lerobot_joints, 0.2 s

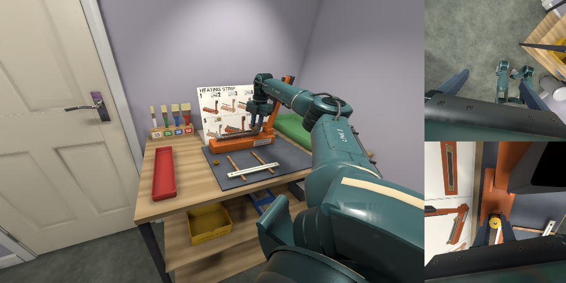R joints 119 70 -113 49 -86 100 -112, 425 -647 102, 0 0 -100, -100 2 0, 23. L joints -6 125 36 119 -46 94 -136, 309 278 220, 0 0 -100, 0 -100 0, 110. Torso joints 249. Base. Head -42 29. Camera 97 -61 383, 65 -58 -49, -67 -74 0
{"right_j1.pos": 119.2, "right_j2.pos": 70.1, "right_j3.pos": -112.7, "right_j4.pos": 49.1, "right_j5.pos": -86.1, "right_j6.pos": 100.1, "right_j7.pos": -111.5, "right_grip.pos": 21, "left_j1.pos": -5.7, "left_j2.pos": 125.3, "left_j3.pos": 36.4, "left_j4.pos": 118.6, "left_j5.pos": -45.6, "left_j6.pos": 94.4, "left_j7.pos": -136.1, "left_grip.pos": 100, "t1.pos": 249.2, "forward.pos": 0.0, "left.pos": 0.0, "turn_left.pos": 0.0, "pan.pos": -42.2, "tilt.pos": 29.4}

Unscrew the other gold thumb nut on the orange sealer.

{"right_j1.pos": 118.3, "right_j2.pos": 70.5, "right_j3.pos": -110.9, "right_j4.pos": 49.4, "right_j5.pos": -86.5, "right_j6.pos": 100.4, "right_j7.pos": -139.3, "right_grip.pos": 16, "left_j1.pos": -5.6, "left_j2.pos": 125.2, "left_j3.pos": 36.4, "left_j4.pos": 118.7, "left_j5.pos": -45.6, "left_j6.pos": 94.5, "left_j7.pos": -136.1, "left_grip.pos": 100, "t1.pos": 249.2, "forward.pos": 0.0, "left.pos": -0.2, "turn_left.pos": 0.0, "pan.pos": -42.1, "tilt.pos": 29.4}
